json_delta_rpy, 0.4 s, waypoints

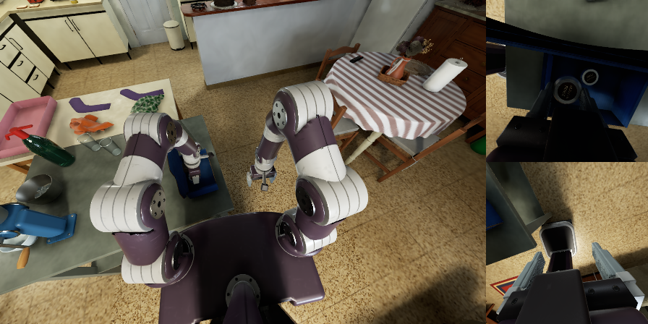R 317 -147 169, 0 0 -100, 0 -100 0, 94. L 423 166 119, -3 17 -99, 98 18 0, 53. Base. Camera 10 -12 859, 52 -9 -85, -17 -99 0

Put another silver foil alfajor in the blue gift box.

{"right": {"position": {"x": 0.1, "y": 0.1, "z": 0.0}}, "left": {"position": {"x": -2.2, "y": 8.7, "z": -29.0}, "grip": 0.52}, "base": {"forward": 0.0, "left": 0.1, "turn_left": 0.0}}
